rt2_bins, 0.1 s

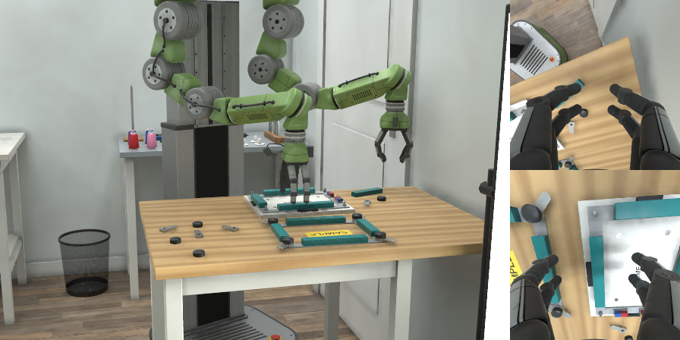R 444 -35 63, 0 0 -100, -91 41 0, 108, tips 18 -62 147, 18 63 147, -18 62 147, -18 -63 147. L 414 393 116, 0 0 -100, 71 71 0, 41, tips 19 29 147, 18 -28 147, -18 -28 146, -18 29 146. Base. Camera 1862 -1165 509, -80 56 -20, 57 82 0

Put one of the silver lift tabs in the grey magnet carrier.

0 129 116 128 127 127 117 65 128 129 128 128 125 128 128 124 128 128 131 128 128 128 128 128 128 128 170 128 128 128 128 128 128 128 128 128 128 128 128 128 128 128
